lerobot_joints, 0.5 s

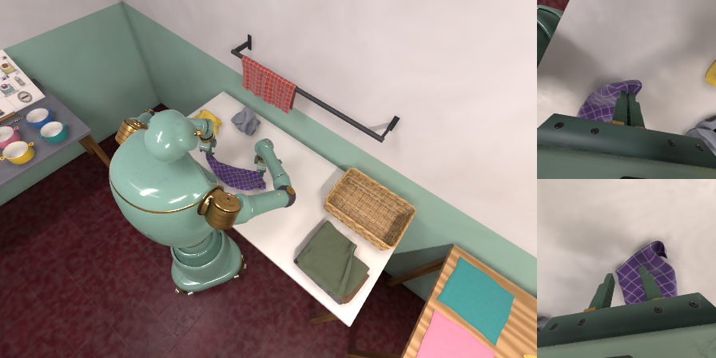R joints 63 21 -78 87 93 -106 -24, 466 -87 73, 0 0 -100, -87 -49 0, 43. L joints 44 45 -61 126 100 -126 -129, 341 187 116, -1 1 -100, 88 48 0, 2. Torso joints 368. Base. Camera -155 -552 1288, 43 29 -86, 64 -77 6
{"right_j1.pos": 62.5, "right_j2.pos": 21.4, "right_j3.pos": -77.6, "right_j4.pos": 86.5, "right_j5.pos": 93.1, "right_j6.pos": -105.8, "right_j7.pos": -23.6, "right_grip.pos": 40, "left_j1.pos": 43.6, "left_j2.pos": 44.6, "left_j3.pos": -60.5, "left_j4.pos": 125.7, "left_j5.pos": 100.0, "left_j6.pos": -126.0, "left_j7.pos": -128.7, "left_grip.pos": 2, "t1.pos": 368.3, "forward.pos": 0.0, "left.pos": 0.0, "turn_left.pos": 0.0}

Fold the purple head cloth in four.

{"right_j1.pos": 62.2, "right_j2.pos": 19.9, "right_j3.pos": -77.7, "right_j4.pos": 84.8, "right_j5.pos": 91.8, "right_j6.pos": -105.0, "right_j7.pos": -24.1, "right_grip.pos": 40, "left_j1.pos": 43.5, "left_j2.pos": 44.6, "left_j3.pos": -60.5, "left_j4.pos": 125.7, "left_j5.pos": 100.0, "left_j6.pos": -126.0, "left_j7.pos": -128.8, "left_grip.pos": 0, "t1.pos": 368.3, "forward.pos": 0.0, "left.pos": 0.1, "turn_left.pos": 0.0}
